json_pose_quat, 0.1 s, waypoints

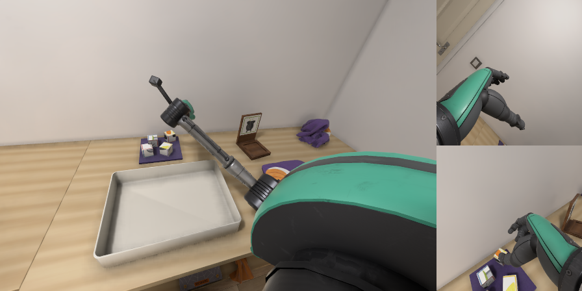R 637 -423 973, 74 -4 -67, 9 -98 16, 33, tips 15 14 125, 15 79 125, 6 43 74, -10 40 66, -22 39 60. L 555 212 1337, 28 -96 3, -94 -28 -19, 96, tips 15 12 123, 21 -106 124, 4 -106 125, -13 -107 122, -28 -104 102. Base. Head -48 31. Camera 126 -67 1287, 49 -64 -59, -74 -66 11
{"right": {"position": [0.637, -0.423, 0.973], "rotation": [0.053, 0.911, 0.074, 0.402], "gripper": 0.033, "thumb": [0.015, 0.014, 0.125], "index": [0.015, 0.079, 0.125], "middle": [0.006, 0.043, 0.074], "ring": [-0.010, 0.040, 0.066], "little": [-0.022, 0.039, 0.060]}, "left": {"position": [0.555, 0.212, 1.337], "rotation": [0.376, 0.514, -0.469, 0.611], "gripper": 0.096, "thumb": [0.015, 0.012, 0.123], "index": [0.021, -0.106, 0.124], "middle": [0.004, -0.106, 0.125], "ring": [-0.013, -0.107, 0.122], "little": [-0.028, -0.104, 0.102]}, "base": [0.000, 0.000, 0.000], "head": [-0.843, 0.535]}

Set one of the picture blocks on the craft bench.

{"right": {"position": [0.686, -0.445, 0.889], "rotation": [0.025, 0.949, -0.043, 0.311], "gripper": 0.032, "index": [0.015, 0.080, 0.126], "middle": [0.006, 0.044, 0.074], "ring": [-0.010, 0.041, 0.066], "little": [-0.021, 0.039, 0.059]}, "left": {"rotation": [0.375, 0.514, -0.469, 0.613]}, "head": [-0.840, 0.529]}
